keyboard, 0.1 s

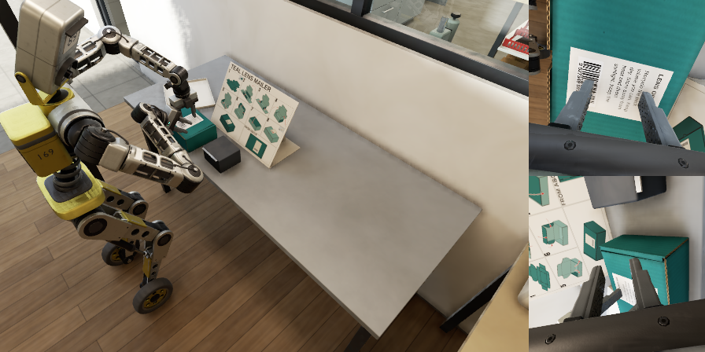R -313 858 1043, 56 68 48, -51 73 -44, 30. L -338 914 1176, 1 100 1, 76 -1 65, 53. Base. Camera 1791, 0 74 67, 100 0 0

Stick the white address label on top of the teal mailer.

R> d11 r6 s7 k2 j2 L> f1 z19
